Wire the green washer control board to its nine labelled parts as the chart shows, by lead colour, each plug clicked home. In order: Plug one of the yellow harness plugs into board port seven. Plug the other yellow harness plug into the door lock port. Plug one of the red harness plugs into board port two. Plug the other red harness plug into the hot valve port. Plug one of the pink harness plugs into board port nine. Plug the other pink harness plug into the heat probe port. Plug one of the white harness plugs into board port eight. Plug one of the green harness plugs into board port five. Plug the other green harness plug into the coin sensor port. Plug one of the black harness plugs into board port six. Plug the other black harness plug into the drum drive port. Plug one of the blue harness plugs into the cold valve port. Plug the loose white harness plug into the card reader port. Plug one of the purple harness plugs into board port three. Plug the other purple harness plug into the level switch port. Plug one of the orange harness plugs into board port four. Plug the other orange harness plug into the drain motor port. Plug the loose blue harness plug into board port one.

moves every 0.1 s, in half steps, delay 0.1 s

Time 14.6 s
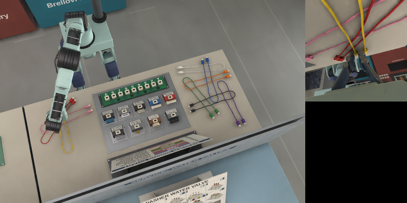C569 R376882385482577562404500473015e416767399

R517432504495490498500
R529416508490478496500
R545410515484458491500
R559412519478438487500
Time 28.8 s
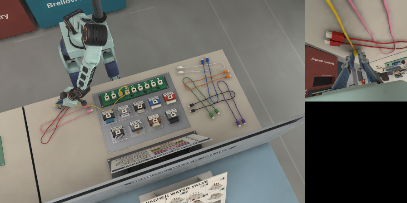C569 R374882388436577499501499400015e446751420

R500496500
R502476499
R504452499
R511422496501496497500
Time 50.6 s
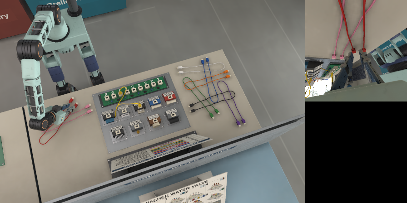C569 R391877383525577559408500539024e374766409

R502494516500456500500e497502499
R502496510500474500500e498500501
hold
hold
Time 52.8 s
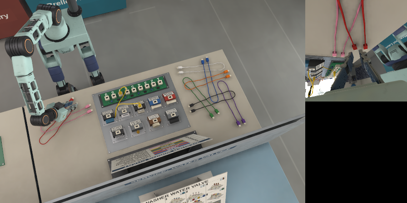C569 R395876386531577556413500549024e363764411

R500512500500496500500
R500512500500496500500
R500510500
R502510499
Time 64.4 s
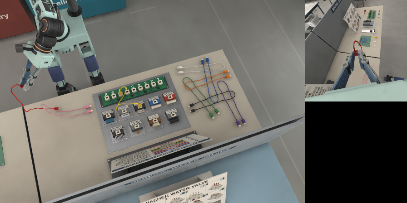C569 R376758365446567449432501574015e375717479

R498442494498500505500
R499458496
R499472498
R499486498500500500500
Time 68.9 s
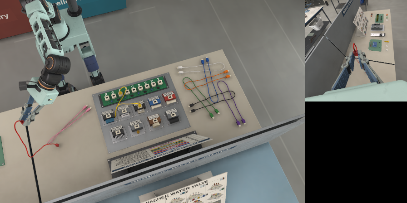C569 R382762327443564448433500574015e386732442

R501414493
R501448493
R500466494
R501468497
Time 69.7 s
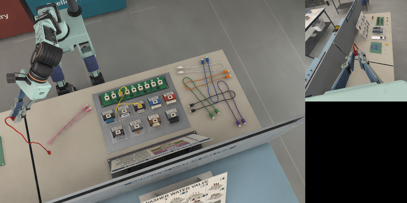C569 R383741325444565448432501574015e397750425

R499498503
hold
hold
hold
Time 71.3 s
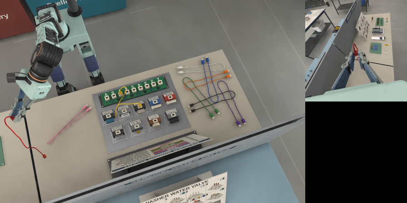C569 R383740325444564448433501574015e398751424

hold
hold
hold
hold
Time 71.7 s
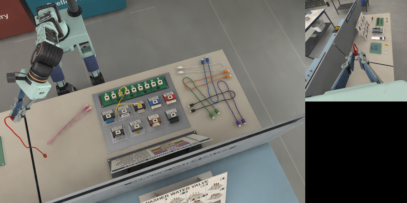C569 R383740325444564448433501574015e398751424

hold
hold
hold
hold
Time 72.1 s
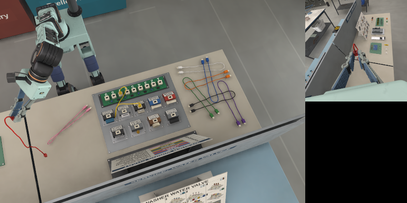C569 R383740325444564448433501574015e398751424

hold
hold
hold
hold
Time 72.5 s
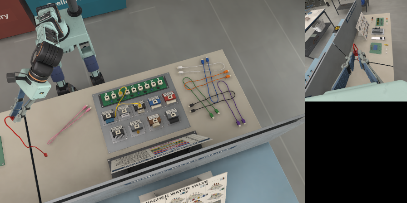C569 R383740325444564448433501574015e398751424

hold
hold
hold
hold
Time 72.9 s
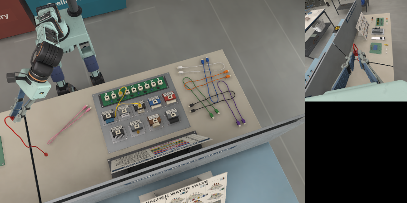C569 R383740325444564448433501574015e398751424

hold
hold
hold
hold
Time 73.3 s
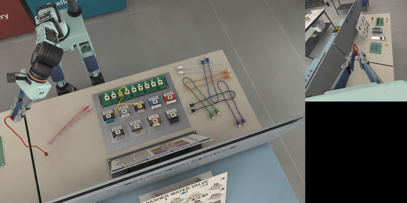C569 R383740325444564448433501574015e398751424

hold
hold
hold
hold
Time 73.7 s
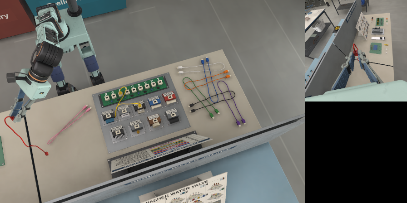C569 R383740325444564448433501574015e398751424

hold
hold
hold
hold
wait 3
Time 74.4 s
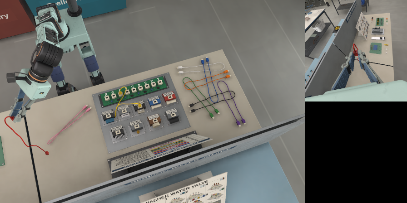C569 R383740325444564448433501574015e398751424

R513500512e484452535
R529500525e477430556
R550496545e490440556
R566500553e504454552
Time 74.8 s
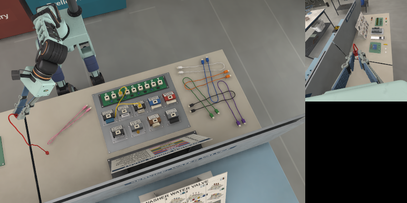C569 R387740329443564448433500574015e395744430

R583502568502500499500e517466549
R596500580e527474545
R600498583
R599502581
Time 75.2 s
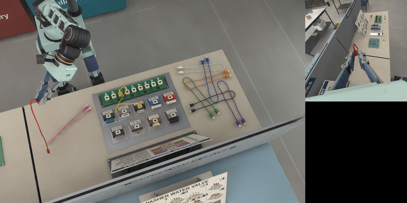C569 R406740344444564448432501574015e397735442

R596508580
R589516579
R566544568
R541574559
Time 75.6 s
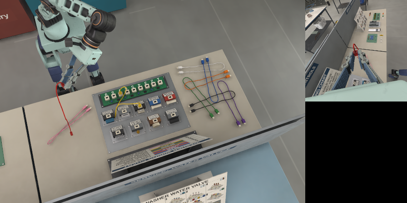C569 R426743361444564448432501574015e405733450

R529596557
R529604557
R533612556
R534614553
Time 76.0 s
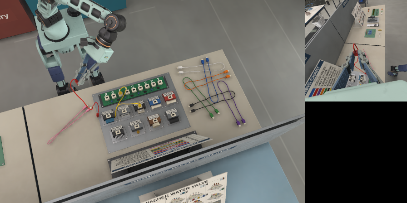C569 R433764373443563447432501574015e400727459

R539614554
R546610555502500499500
R554604556502494499500
R562600557502486499500
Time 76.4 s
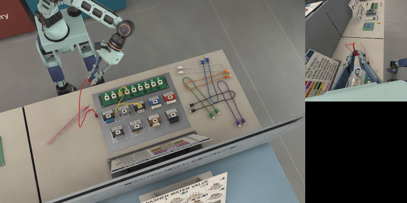C569 R442788385444564447432501573015e403728461

R569592559502478499500
R575586558502472499500
R581580558502466499500
R588574558500462500500
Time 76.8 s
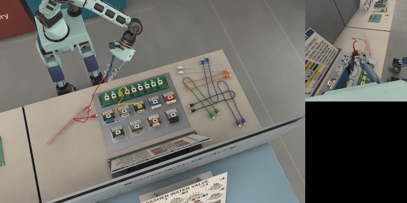C569 R457808398454564438420500560015e410730462

R591568556500458500500e530516505
R592566554500454500500
R592564552502452499500
R593564551501450497500
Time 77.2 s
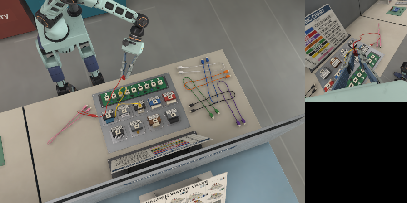C569 R477823410475563426405500532015e418734464

R595566548499450498500
R592570543500450500500
R588578538502450499500
R581586535501452497500
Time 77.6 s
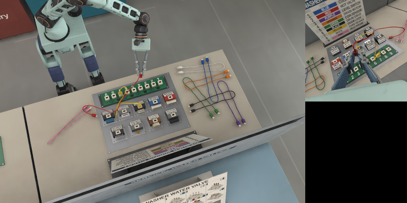C569 R498838420503563422400499496015e425739466

R564588526499460498500
R548586518500470500500
R529574508502484499500e533542485
R513562501
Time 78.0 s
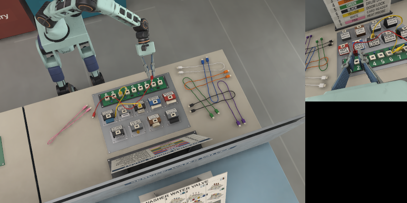C569 R510857426523563426405499470015e434748465

R506544498
R504528499
R502514499
hold
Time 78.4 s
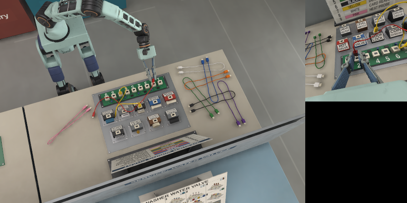C569 R512866426524563426405500469015e439754463

hold
hold
R500502500
R503506501499498498500
R504508500
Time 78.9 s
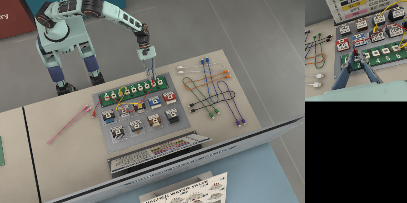C569 R512866426524563426405500469015e440755463

R503510501497498499500
R503510501
R503512501
R503510501
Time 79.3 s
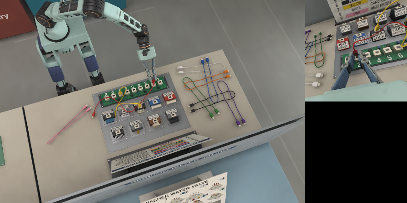C569 R512868426525562426405500468015e441757464

R500512500
R500510500
R501508502
R501504502
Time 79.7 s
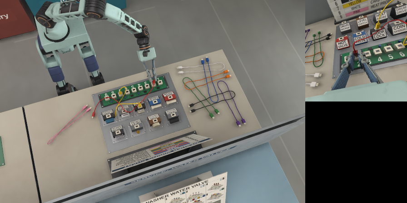C569 R513871426525562426405501468015e442758464

R498502501
R497502499
R499502496
R500504496
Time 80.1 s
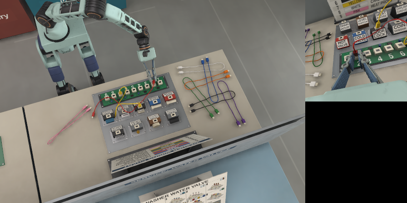C569 R513871427525562426405501468015e442759464

R503504497
hold
R503504501
R500506500
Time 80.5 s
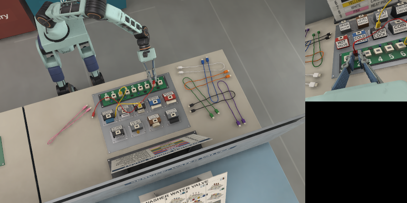C569 R513872426525562426405500468015e443759464

R500508500
R498508501
R498510501
R500512500
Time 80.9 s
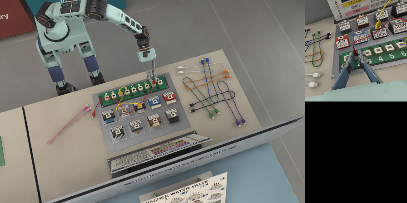C569 R513872426526562426405501468015e443760464

R500514500
R500516500
R500518500
R500518500
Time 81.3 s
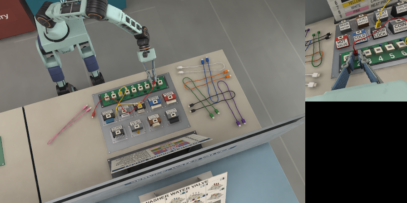C569 R513873426526561425405501468015e444760464

R500520500
R499524498
R500520500
R500524500
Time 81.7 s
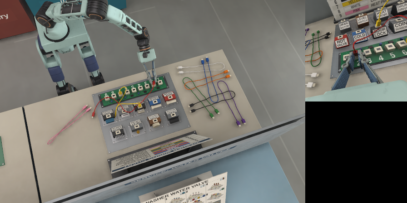C569 R513874426526561425405501468015e444761464

R500528500
R500532500
R502504499503500501500
hold
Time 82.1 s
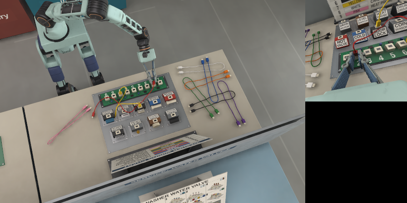C569 R513874427526560424405501468015e445762465

hold
hold
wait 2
R500500500500500500500
hold
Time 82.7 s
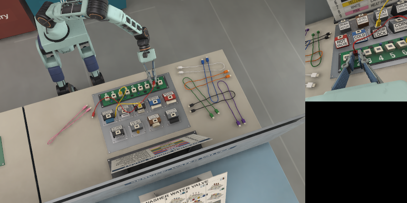C569 R513874426526561425405501468015e444761465

hold
hold
R500500500500500500510
R500500500500500500509
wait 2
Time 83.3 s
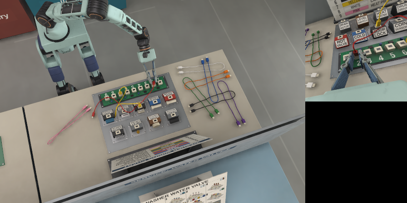C569 R513874426526561425405501468024e444761465

R501498502
R494488517503498501500
R487474533
R481452549503500501500
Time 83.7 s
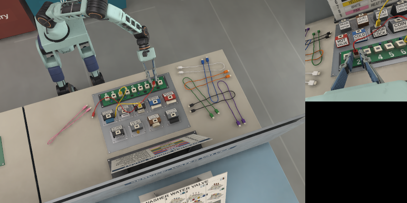C569 R512872429526562426405501467024e444760465

R476432555503504501500
R475406540507520501500
R474394521515538505500
R475406497524558506500
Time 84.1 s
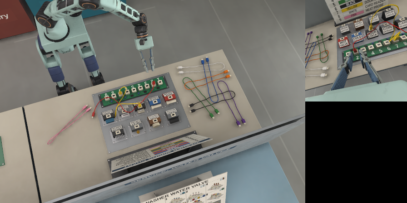C569 R507856438519565426403501476024e437749470

R473428481529574503500e494506470
R473446470534582499500
R468456463535582495500
R465464460532582489500
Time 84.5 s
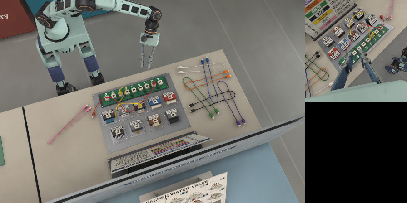C569 R501841434483580443405500530024e434747465

R463470456528582484500
R461472455524582480500
R455478458521580477500
R453480458516580474500
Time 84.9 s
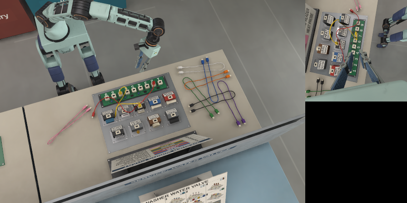C569 R493834425470593477439500579024e430749454

R451482459512580471500
R450486460507580469500
R446488461503580469500
R446490461498580468500
